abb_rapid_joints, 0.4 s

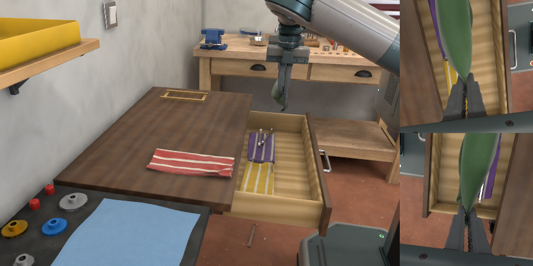R joints 93 52 -74 132 -76 102 -8, 438 -238 957, 0 0 -100, 100 0 0, 7. L joints 117 15 -102 118 111 -75 8, 439 -11 957, 0 0 -100, -100 1 0, 4. Torso joints 595. Base. Camera 492 1058 1333, 19 -88 -45, -98 -21 1
T_ROB_R: MoveAbsJ [93.4,51.8,-73.7,132.2,-75.6,102.4,-7.6], vmax, fine, tool0;
T_ROB_R: g_MoveTo 6.7;
T_ROB_L: MoveAbsJ [116.9,14.8,-101.7,118.3,111.4,-74.6,7.6], vmax, fine, tool0;
T_ROB_L: g_MoveTo 4.2;
Set_torso [595.0];
Set_base [0.0,0.0,0.0];

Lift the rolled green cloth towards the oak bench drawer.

T_ROB_R: MoveAbsJ [95.1,48.2,-75.8,126.9,-76.8,102.1,-9.4], vmax, fine, tool0;
T_ROB_R: g_MoveTo 7.6;
T_ROB_L: MoveAbsJ [116.4,17.5,-102.0,115.3,111.2,-76.7,2.3], vmax, fine, tool0;
T_ROB_L: g_MoveTo 0.0;
Set_base [0.2,-0.2,0.0];
